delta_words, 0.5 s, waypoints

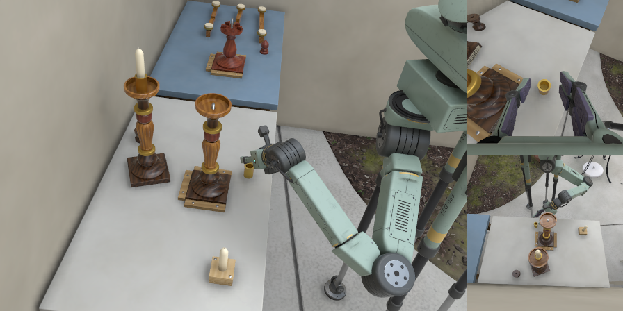R 125 878 984, -24 67 70, 93 -5 37, 53. Camera 978, 5 66 75, 100 -7 0

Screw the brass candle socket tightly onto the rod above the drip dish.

R left 7 down 49 away 21
